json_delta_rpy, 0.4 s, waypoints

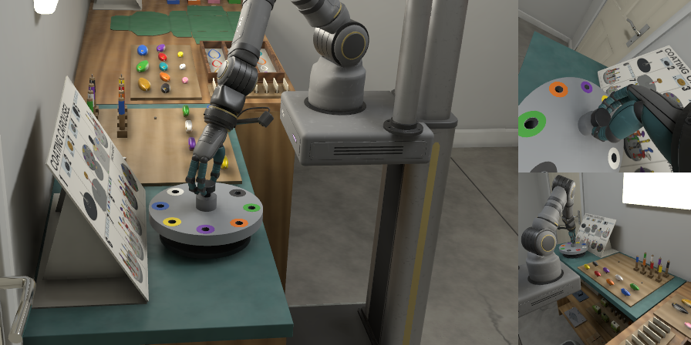R 401 399 110, 0 0 -100, 67 74 0, 29, tips 8 19 104, 19 60 105, 4 61 105. Base. Camera 529 1759 785, -15 -89 -43, -99 14 5

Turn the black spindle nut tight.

{"arm": {"position": {"x": 0.8, "y": -0.3, "z": -0.7}, "rotation": {"roll": -0.3, "pitch": -0.2, "yaw": 7.1}, "grip": 0.17, "thumb": {"thumb_x": 10.5, "thumb_y": 15.2, "thumb_z": -3.1}, "index": {"index_x": -1.3, "index_y": -9.1, "index_z": -1.8}, "middle": {"middle_x": 0.0, "middle_y": -7.9, "middle_z": -2.0}}, "base": {"forward": 0.1, "left": -0.1, "turn_left": 0.0}}
